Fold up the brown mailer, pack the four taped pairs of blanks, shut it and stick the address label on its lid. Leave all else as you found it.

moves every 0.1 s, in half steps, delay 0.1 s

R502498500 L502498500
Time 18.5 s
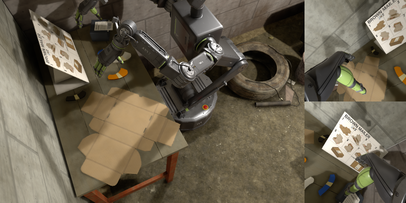C561 R410741505501600500410500457096t515488623i521606624m504606625r487607622l472604602e451735578 L447728421500600500591500542096t515512623i521394624m504394625r487393622l472396602e528719402

R502494500 L502494500
R502486500e500488500 L502486500e500488500
R504472500e500474500 L504474500e500474498
R504460500e500464500 L504462500e500464498
R502454500e500458498 L502452500e498458502
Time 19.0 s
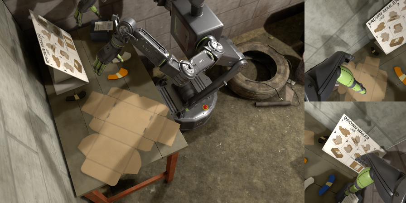C561 R410736505501600500410500457096t515488623i521606624m504606625r487607622l472604602e451729578 L447723421500600500591500542096t515512623i521394624m504394625r487393622l472396602e528714402

R502444500e500452496 L502444500e496452506
R502446500e500452496 L502446500e498454504
R502452500e500456498 L502452500e498456502
R502456500e500460500 L502458502e500458500
R502458500e500460500 L504458502e500460500
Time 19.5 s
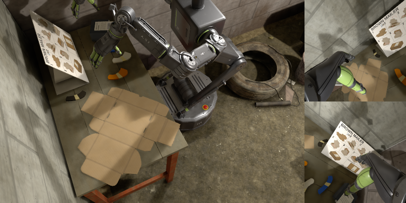C561 R410723505501600500410500457096t515488623i521606624m504606625r487607622l472604602e451717577 L447709421500600501591500542096t515512623i521394624m504394625r487393622l472396602e528701403

R504458500e500460498 L504456500e500460500
R504456500e500460498 L502456500e498460500
R502456500e500460500 L502458500e498460500
R502456500e500460498 L504458500e500460500
R502460500e500462500 L504460500e500462500
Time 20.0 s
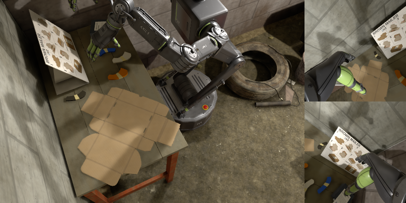C561 R410711505501600500410500457096t515488623i521606624m504606625r487607622l472604602e451705577 L447698421500600500591500542096t515512623i521394624m504394625r487393622l472396602e528690403

R504460500e500462500 L502460500e498462500
R504458500e500460500 L502458500e498460500
R502458500e500460500 L504458500e500460500
R502466500e500464500 L504466500e500466498
R504476500e498474502 L502478500e500474494
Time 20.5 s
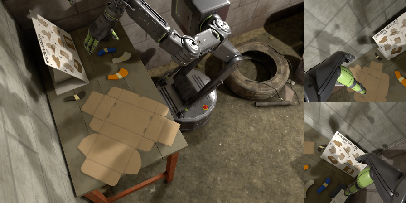C561 R410701505501600499410500457096t515488623i521606624m504606625r487607622l472604602e451695578 L447687421500600500591500542096t515512623i521394624m504394625r487393622l472396602e528679402

L502490500
hold
R502498502
hold
hold
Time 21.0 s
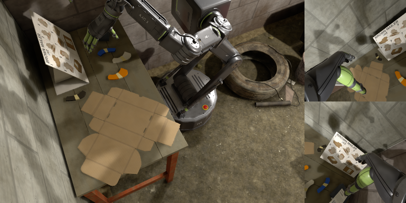C561 R410700505501600500410500457096t515488623i521606624m504606625r487607622l472604602e451693578 L447687421500600500591500542096t515512623i521394624m504394625r487393622l472396602e528678402

hold
B501506500
R502498500 B502516500
B503527500
B504538500
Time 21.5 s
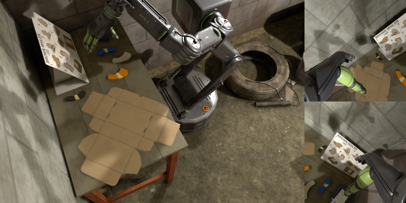C561 R411700501501600499410500457096t515488623i521606624m504606625r487607622l472604602e453693572 L448686417500600500591500542096t515512623i521394624m504394625r487393622l472396602e530678396

B506547500
B507554500
B507558500
B507560500
B507560500
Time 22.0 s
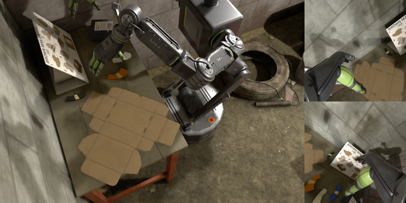C561 R421700471501600500410500457096t515488623i521606624m504606625r487607622l472604602e462693544 L458687387500600501591500542096t515512623i521394624m504394625r487393622l472396602e539678368

B507558500
B507554500
B506549500
B505541500
B504531500
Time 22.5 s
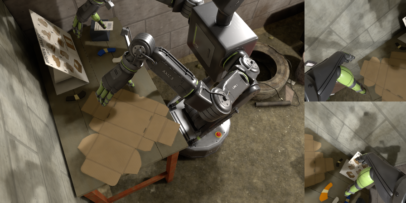C561 R430700443501600500410501457096t515488623i521606624m504606625r487607622l472604602e471693517 L467687358500600501591500542096t515512623i521394624m504394625r487393622l472396602e548678340

B502520500
B501509499
hold
hold
hold
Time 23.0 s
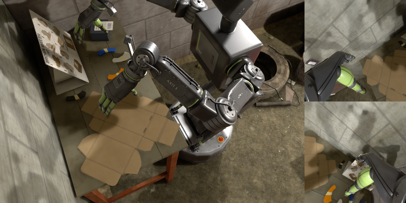C561 R432700440501600499410500457096t515488623i521606624m504606625r487607622l472604602e473693512 L468686356500600500591500542096t515512623i521394624m504394625r487393622l472396602e549678336

hold
hold
hold
hold
hold
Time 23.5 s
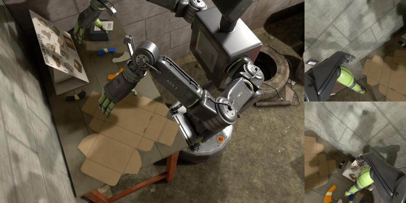C561 R432700439501600500410500457096t515488623i521606624m504606625r487607622l472604602e473693512 L469686354500600501591500542096t515512623i521394624m504394625r487393622l472396602e550678335

R502498502
L502500500
L500508502500502500500
L498522504498504498500
L494536506498506496500e486528496
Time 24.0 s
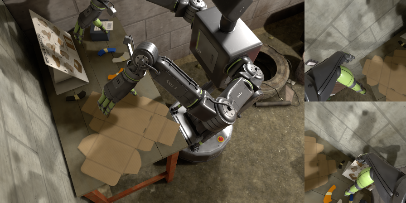C561 R432700439501600500410500457096t515488623i521606624m504606625r487607622l472604602e473693512 L468689355500600500591500541096t515512623i521394624m504394625r487393622l472396602e549679335

L492548508498508496500e480540494
L490560512498510494500e482548492
L490570514498512494500e480554492
L492580518498514494500e480564492
L496588520498516496500e482574492
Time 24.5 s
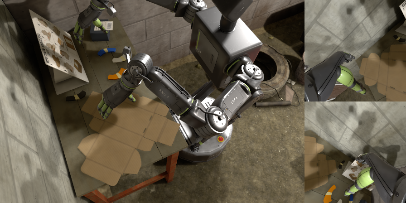C561 R432700439501600500410500457096t515488623i521606624m504606625r487607622l472604602e473693512 L465707358506600498595496531096t515512623i521394624m504394625r487393622l472396602e544693333

L500594522500516496500e486582492
L504596524502516496500e490586494
L508598528502516496500e492590496
L512598528502516498500e500594500
L518596528502514500500e506600504
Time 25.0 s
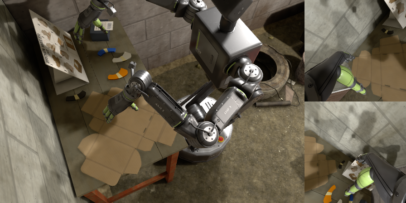C561 R432700439501600500410500457096t515488623i521606624m504606625r487607622l472604602e473693512 L465734365508600497598492516096t515512623i521394624m504394625r487393622l472396602e543717331

L524592528504512502500e514600506
L528588528506512502500e522600508
L532580524506510502500e528594512
L536574522504508504500e534590514
L538568522504506504500e538584516
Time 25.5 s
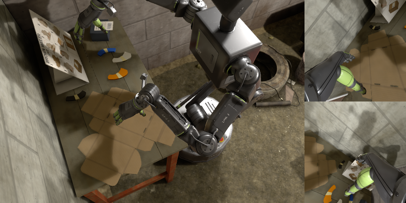C561 R432700439501600499410500457096t515488623i521606624m504606625r487607622l472604602e473693512 L472757372506600500600494506096t515512623i521394624m504394625r487393622l472396602e549743334

L538562518504504504500e540578518
L538552514504502504500e542568520
L538544510504500504500e542560518
L536538508504500504500e542552518
L534534506e538544518
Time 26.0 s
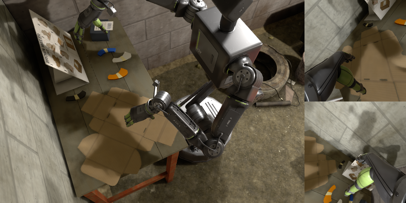C561 R432700439501600500410500457096t515488623i521606624m504606625r487607622l472604602e473693512 L482772376502600504600498504096t515512623i521394624m504394625r487393622l472396602e561761338

L528526504502498502500e532534516
L524520504502498502500e526526512
L520512502e520520510
L514508502
L508504502
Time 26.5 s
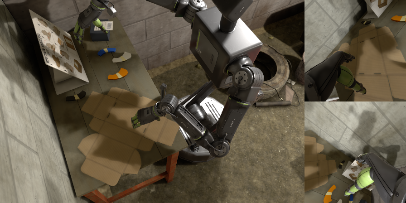C561 R432700439501600500410500457096t515488623i521606624m504606625r487607622l472604602e473693512 L488777377500600505600500505096t515512623i521394624m504394625r487393622l472396602e568768342

hold
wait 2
L502498500500498502500
hold
R502504496500498500500 L502498500500500500500
R500518490502492498500
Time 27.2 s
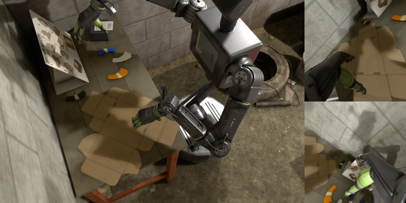C561 R432700439501600500410500457096t515488623i521606624m504606625r487607622l472604602e472694512 L488778377500600505600500506096t515512623i521394624m504394625r487393622l472396602e569768342

R500536480504484498500
R498554472506476498500e488538484
R500572466506468496500e486556482
R502586460506464494500e488566482
R506598458504460494500e490572480
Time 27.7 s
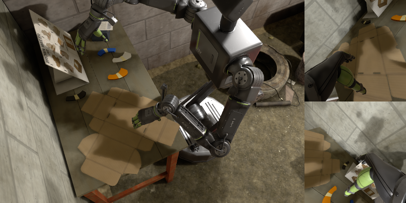C561 R431715432503600504421505439096t515488623i521606624m504606625r487607622l472604602e470705508 L488778377500600505600500506096t515512623i521394624m504394625r487393622l472396602e569768342

R510608458502458496500e494582480 Le498504500
R514614460500458496500e498586480
R518614462498458496500e506590484
R524616464496460496500e512590488
R528612470494464498500e518588492
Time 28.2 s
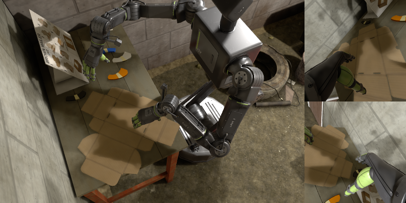C561 R434746421506600507451509413096t515488623i521606624m504606625r487607622l472604602e470728503 L488778377500600505600500506096t515512623i521394624m504394625r487393622l472396602e569768342

R530602476492466500500e522580494
R530592482492472500500e524572496
R528580486492476500500e524562498
R524564490492482500500e522550498
R518546494494488500500e518538498
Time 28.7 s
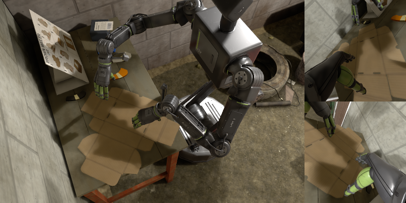C561 R442772415505600501477502403096t515488623i521606624m504606625r487607622l472604602e476747503 L488778377500600505600500506096t515512623i521394624m504394625r487393622l472396602e569768342

R514530496496492500500
R508512498
hold
R502498500
hold
hold
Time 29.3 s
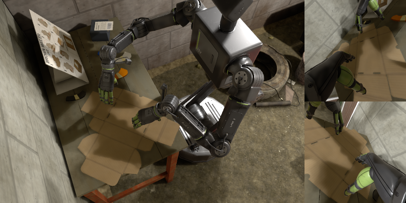C561 R444778414505600499481500402096t515488623i521606624m504606625r487607622l472604602e478750503 L488778377500600505600500506096t515512623i521394624m504394625r487393622l472396602e569768342

hold
hold
R504494500
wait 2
R502498502
hold
R502506500 L502504500
R498540496 L500538496
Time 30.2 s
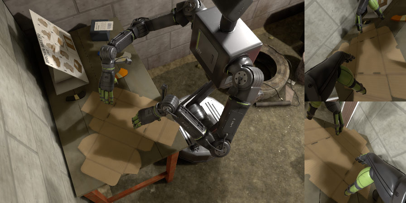C561 R444777414505600499481500402096t515488623i521606624m504606625r487607622l472604602e478750503 L488778377500600505600500506096t515512623i521394624m504394625r487393622l472396602e569769342

R496574492 L496572492
R496574494500498500500 L498574492
R500556498 L502556496500498502500
R502538500 L502538500
R502524502 L502524502
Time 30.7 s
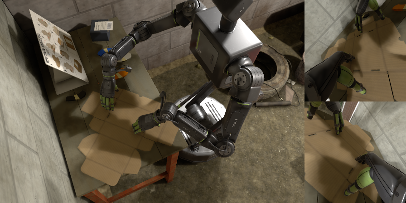C561 R443794413506600499482500402096t515488623i521606624m504606625r487607622l472604602e482756501 L487794375500600505600500507096t515512623i521394624m504394625r487393622l472396602e577773344

R502514502 L502514502
R502510502 L502510502
L502510500
hold
R500504500
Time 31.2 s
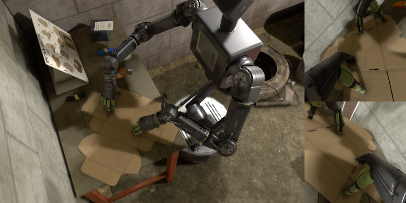C561 R443797413505600498482499402096t515488623i521606624m504606625r487607622l472604602e482757502 L487796375497600505600502507096t515512623i521394624m504394625r487393622l472396602e578774344

hold
R502504500 Lm500499501
R504506500504502498500 L504508498502502496500
R508506502504504498500 L504508494502506496500m500498501
R520506502502510500500 L506508486500512494500
R532506504502518500500m501500501 L506508476500518494500m500498501
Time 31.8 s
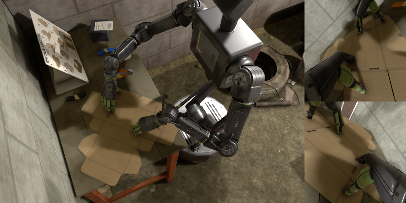C561 R445797413504600498478498403096t515488623i521606624m503608625r487607622l472604602e483758503 L487796374497600505600503502096t515512623i521394624m504394625r487393622l472396602e579773343

R548506504502526498500 L508508466502524494500
R560504505504532498500m502497502 L510508458502530494500
R566504503504534498500m502495502 L510508454500534494500m499502501
R568506501502536498500m502493502 L508508454500536494500m498504501
R570506499502538496500m501492501 L506508456500536496500m498506501
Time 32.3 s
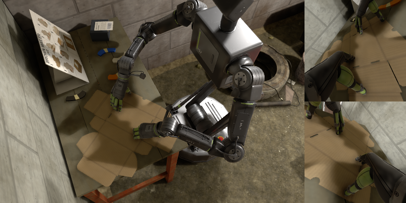C561 R459797413503600496451498413096t515488623i521606624m504611625r487607622l472604602e489764509 L488796364499600505596502473096t515512623i521394624m506388625r487393622l472396602e582765334

R572504495504538496500m501492501 L504508458500536496500m497507502
R568504495504536498500m500492501 L500508462500536494500m498508502
R560506497502534498500m500492501 L494508468500534494500m498508502
R546504500502530496500 L488508480498530496500m498509502
R532504502502526496500 L484508490498524496500m498509502
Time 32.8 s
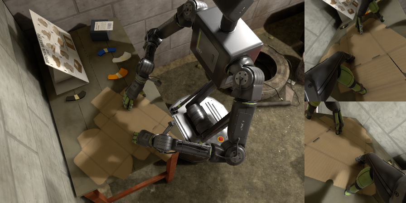C561 R475797412502600495426498433096t515488623i521606624m504606625r487607622l472604602e497773504 L487796356500600505583503444096t516513623i521394624m505392625r487393622l472396602e578760331

R522504504502518498500 L486508494498516494500
R514502504502510498500 L492508496498510494500
R506494502 L498500498
R502482502 L502488500m498502501
R500456502m499499501 L502462500m498501501
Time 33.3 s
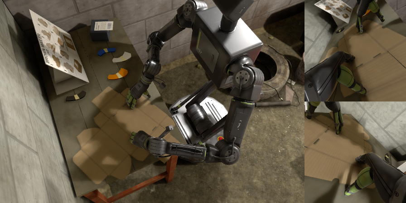C561 R478796412503600496420499440096t515488623i521606624m505601626r487607622l472604602e499775502 L485795354502600505577502437096t515512623i521394624m503398626r487393622l472396602e574759331

R500436502m499504500 L502438502m500498500
R502452502m500505499 L504452502m501496499
Rm500504499
Lm501497499
hold
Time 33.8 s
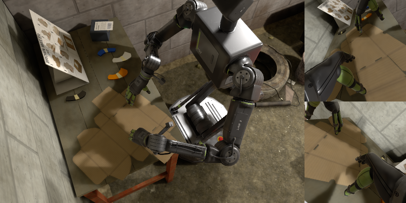C561 R478787412503600496420500440096t515488623i521606624m504606625r487607622l472604602e496772499 L485787354503600505577501437096t515512623i521394624m504394625r487393622l472396602e573756329

hold
hold
L502496504
R502498502
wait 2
Rt500511501i500489501m500488500r500488500l500491504 L508500506500486500500t500488501i500511501m500512500r500512500l500509504
R496498502 L518504510500472500500
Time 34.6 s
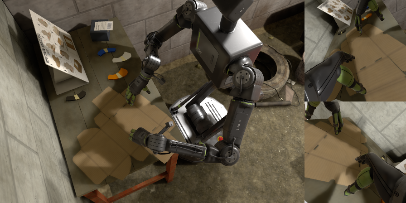C561 R478787412503600496420500440096t515488623i521605624m504606625r487606622l472604602e496772499 L485787355503600505578501438096t515512623i521395624m504394625r487393622l472396602e574756329

R470502502500494500500t500507501i500494500m500489500r500489500 L522506510502466500500t500493501i500506501m500512500r500511500
R440506503500486500500t500505500i500496500l500497502 L522506508502466500500t500496500i500504500m500505500l500503502
R424508503498482500500t500507501e474472524 L520506508500466500500t500493501m500501500
R422508503498482498500t500503500m500499500 L518506510500466500500t500497500i500503500m500501500
R422508505498484500500t500507501i500496501m500497500 L520506510500466500500t500494500i500501500m500502500
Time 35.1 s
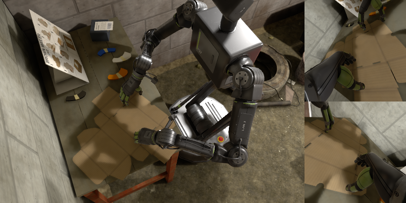C561 R465789412504600496427500432076t515502625i521593626m504593625r488593622l472595607e491767503 L490789357501600506594501466075t515498625i521408626m504407625r488407622l472405607e584759329

R424508503498484500500t500499500i500501500m500499500 L522506508500466500500t500488500i500505501m500505500
R426508503498484500500i500501500 L522506510502468500500t500502500i500500499m500499500
R430508503498484500500t500497499i500501499m500501500 L520508510502470500500m500498500
R458518504 L512518506500480500500i500497499
R486526502 L504526502
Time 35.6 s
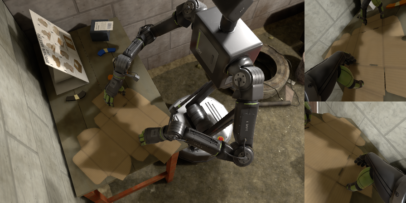C561 R445792413506600495437500422075t515502625i521592625m504592625r488593622l472594607e486762503 L495791359499600508600501495074t515497625i521408625m504408625r488407622l472406607e590763331

R502526500500500502500 L502524502
R504518500 L502516502
R504512502 L502512502
R502510502 L502516502
R502510502
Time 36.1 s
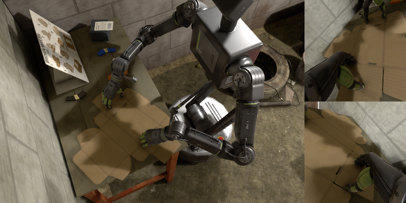C561 R444797413504600495438499422075t515502624i521592625m504592625r488593622l472594607e488764503 L495795359498600507600502496076t515499625i521407625m504408625r488407622l472406607e591764332

hold
Lt500499500
hold
R502510502m500501501
R504512502 L504514498500502498500m501498501
R510512504502504498500 L504512496500506498500
R524512510500512498500 L502512488502512498500
R538514514500518496500 L500512482502518498500m500498501
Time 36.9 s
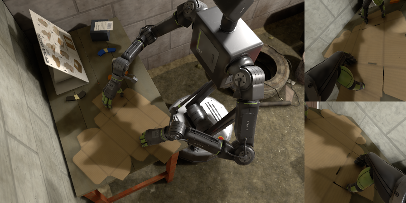C561 R445797413503600494436498423075t514502624i521592625m504593625r488593622l472594607e489765504 L495796359498600507600502494076t517499625i521407625m504409625r488407622l472406607e591763331

R550514518502524498500t502498501 L498512476500526498500t497499499
R558514518502528498500 L498514474500530498500m500497501
R562514519500530498500m500498500 L496514474502530498500
R562514517500530498500 L494512474500530498500t497499500m500498502
R554514512500528498500t502498500 L488512478500528496500
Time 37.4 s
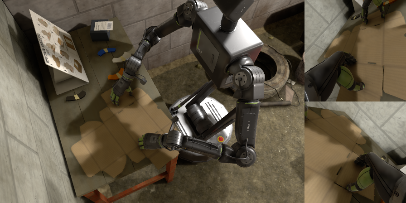C561 R458797417503600493419498441076t514501625i521592625m504592625r488593622l472594607e496772506 L494795352499600507595503470076t516499624i521407625m504407625r488407622l472406607e589758328

R542512510500524498500t501504500i500497500m500499500 L484512484500524496500
R530512510500520498500t502509500i500495500m500498500 L484512490500520496500
R520512508500514500500i500495501 L488512494500514496500t501500500
R512512504t502506500i500499500 L494512498500508496500
Rt503502500i500501500 Lt501500501
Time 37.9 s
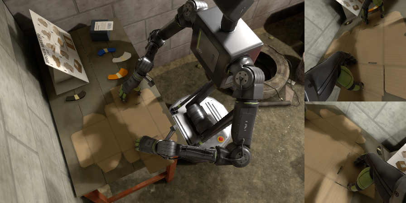C561 R467797419502600493410499456068t513506624i521587626m504591625r488593622l472594607e500775505 L490795349500600507589503454075t514498624i521407625m505409626r488407622l472406607e584758328

R504512500500502500500t503499500i500503500m501500500 Lm499496501
Rt503498500
Rt503497500i500502500
R502508500500500500500i500501500m500501500 L502510500t501500500m499495500
R494488500500496500500t503496501i500501500 L506488504500496496500
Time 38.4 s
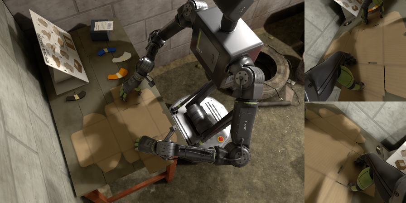C561 R467797420502600493410499456069t513506624i521591626m504591625r488593622l472594607e500775505 L490795349501600507588503453075t515498625i521407625m504409626r488407622l472406607e583758328

R488466500500492500500e476482502 L508466510m499494500
R492458498498494504500t500497500i500501500 L498454518500506498500m500499500
R506466498498498508500i500501500 L490458530500516498500m500502500
R518474492498500512500 L480466546502522498500m501503500
R526476484498500512500 L472474558502524498500
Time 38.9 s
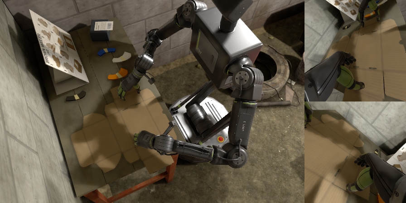C561 R466789418497600493412494453075t515501624i521592626m504592625r488593622l472594607e497773504 L488786355504600507584501446077t515499625i521407625m504406626r488407622l472406607e577756327

R536480478498500512500 L463482572500524498500
R544484472498500512500 L459488578500522500500
R556488466498500510500 L474492552500512500500
R568490463498500510500
R582492457498500510500
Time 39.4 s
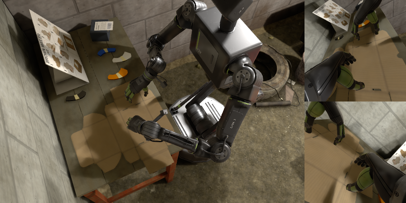C561 R479785410487599491413484453076t515501624i521592626m504592625r488593622l472594607e500777494 L480784369506600507575500434076t515499625i521407625m504407626r488407622l472406607e564756332

R584494457498500510500
R552496472e514506462
R518498492500500502500
hold
hold
